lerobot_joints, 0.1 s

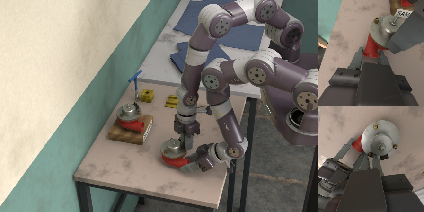R joints -23 45 38 83 1 14 -8, 406 -45 80, 0 0 -100, 49 -87 -1, 14. L joints -34 78 26 101 10 -77 5, 407 3 27, 74 -29 -61, -38 -93 -1, 46. Torso joints 841. Base. Camera 506 1338 1269, 0 -81 -59, -100 2 -3
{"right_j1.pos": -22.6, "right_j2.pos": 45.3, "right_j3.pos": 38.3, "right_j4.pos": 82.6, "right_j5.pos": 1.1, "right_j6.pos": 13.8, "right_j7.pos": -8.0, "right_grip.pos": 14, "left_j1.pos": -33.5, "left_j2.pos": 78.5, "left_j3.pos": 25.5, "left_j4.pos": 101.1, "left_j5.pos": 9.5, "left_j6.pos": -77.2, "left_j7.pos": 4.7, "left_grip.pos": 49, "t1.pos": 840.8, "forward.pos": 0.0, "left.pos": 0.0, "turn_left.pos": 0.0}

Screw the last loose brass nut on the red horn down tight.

{"right_j1.pos": -22.7, "right_j2.pos": 45.4, "right_j3.pos": 38.2, "right_j4.pos": 82.5, "right_j5.pos": 1.2, "right_j6.pos": 13.8, "right_j7.pos": -1.7, "right_grip.pos": 14, "left_j1.pos": -33.5, "left_j2.pos": 78.4, "left_j3.pos": 25.6, "left_j4.pos": 101.2, "left_j5.pos": 9.5, "left_j6.pos": -77.1, "left_j7.pos": 4.8, "left_grip.pos": 40, "t1.pos": 840.8, "forward.pos": -0.1, "left.pos": -0.1, "turn_left.pos": 0.0}
